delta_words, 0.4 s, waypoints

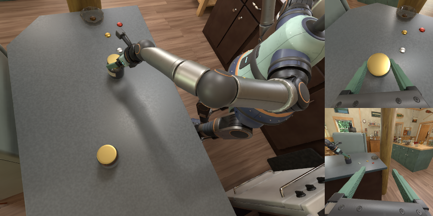R 391 484 900, -98 17 -4, -3 9 100, 80. L -93 632 487, -51 78 36, 56 -1 83, 63. Camera 1633, 16 90 41, 98 -17 0

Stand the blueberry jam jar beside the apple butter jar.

R right 0 tipaway 0 L up 18 ccw 1 close 10
